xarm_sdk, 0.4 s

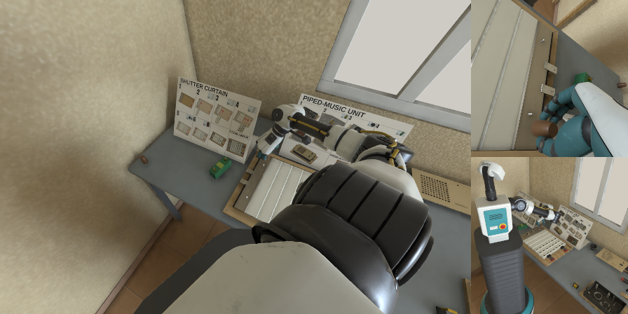R 325 -491 865, 18 -19 -96, 7 98 -18, 19, tips 15 27 124, 24 62 126, 6 60 126, -10 43 56, -22 42 51. Base. Head -42 54. Camera 44 -55 1542, 44 -39 -81, -67 -74 0
arm.set_servo_cartesian([325.4, -490.5, 865.3, -169.5, 11.1, 178.0])
arm.set_gripper_position(168)
arm.move_thumb(14.7, 26.7, 124.2)
arm.move_index(24.4, 61.8, 125.5)
arm.move_middle(6.1, 59.6, 125.6)
arm.move_ring(-10.1, 43.2, 55.7)
arm.move_little(-21.9, 41.8, 50.9)
base.move(0.0, 0.0, 0.0)
head.move(-41.9, 54.1)

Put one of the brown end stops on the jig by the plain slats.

arm.set_servo_cartesian([315.3, -470.2, 862.8, -168.2, 8.3, 193.8])
arm.set_gripper_position(37)
arm.move_thumb(15.8, 40.8, 120.1)
arm.move_index(22.6, 52.9, 122.5)
arm.move_middle(5.9, 52.4, 122.3)
arm.move_ring(-10.3, 43.5, 55.5)
arm.move_little(-21.5, 41.8, 50.9)
base.move(0.1, 0.1, 0.0)
